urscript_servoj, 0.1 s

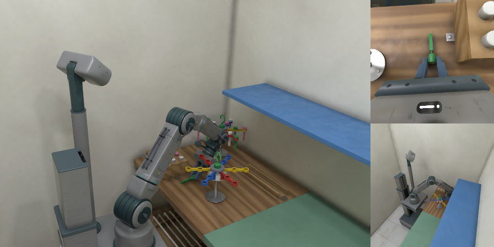R joints -24 39 1 87 10 88 15, 450 225 18, -59 -7 -81, -12 99 0, 21. Torso joints 377. Base. Camera -287 -1035 934, 43 81 -40, 89 -46 3
servoj([-0.4179, 0.6858, 0.0218, 1.5241, 0.1745, 1.5366, 0.2585])
rq_move(206)
set_torso([0.377])
set_base([0.000, 0.000, 0.0000])

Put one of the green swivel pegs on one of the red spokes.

servoj([-0.4194, 0.6634, 0.0209, 1.4865, 0.1708, 1.5725, 0.2682])
rq_move(254)
set_base([0.000, 0.000, -0.0002])
